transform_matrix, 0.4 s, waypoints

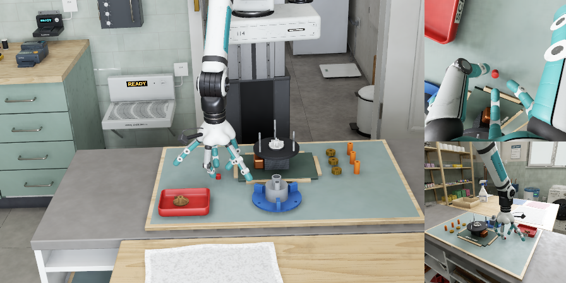R 614 -161 44, 0 0 -100, -87 50 0, 45, tips 0 -29 146, 112 -36 129, 18 25 146, -18 25 146, -112 -37 129. Base. Camera 2062 -191 849, -90 1 -44, 4 100 -6
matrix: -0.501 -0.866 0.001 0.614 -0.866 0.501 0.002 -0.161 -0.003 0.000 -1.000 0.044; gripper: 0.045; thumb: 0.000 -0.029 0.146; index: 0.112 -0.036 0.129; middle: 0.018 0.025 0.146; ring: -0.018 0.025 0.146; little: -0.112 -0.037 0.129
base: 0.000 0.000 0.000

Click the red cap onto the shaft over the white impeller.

matrix: -0.501 -0.866 0.002 0.613 -0.866 0.501 0.002 -0.160 -0.003 0.000 -1.000 0.028; gripper: 0.027; thumb: 0.000 -0.022 0.146; index: 0.112 -0.036 0.130; middle: 0.012 0.017 0.147; ring: -0.012 0.017 0.146
